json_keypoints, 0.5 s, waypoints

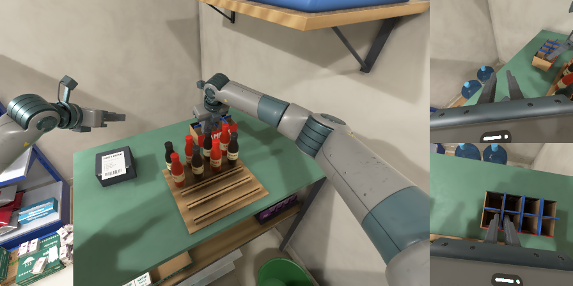R 816 -22 928, 34 15 -93, 40 -92 0, 14. L 738 288 1066, 77 -29 -57, -34 -94 1, 27. Base. Head -5 42. Camera 140 -5 1461, 74 -6 -67, -8 -100 0
{"right": {"points": [775.0, -39.8, 1039.7, 808.8, -6.4, 928.2, 822.3, -37.4, 928.1]}, "left": {"points": [645.8, 322.2, 1134.6, 730.2, 265.9, 1066.5, 746.4, 309.9, 1066.2]}, "base": [0.0, 0.0, 0.000], "head": [-0.080, 0.730]}

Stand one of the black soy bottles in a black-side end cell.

{"right": {"points": [706.7, -52.7, 1133.3, 748.0, 0.8, 1030.0, 773.5, -51.2, 1029.5]}, "left": {"points": [645.9, 322.2, 1134.5, 730.4, 265.9, 1066.4, 746.5, 310.0, 1066.1]}, "base": [-0.1, 0.1, 0.000]}
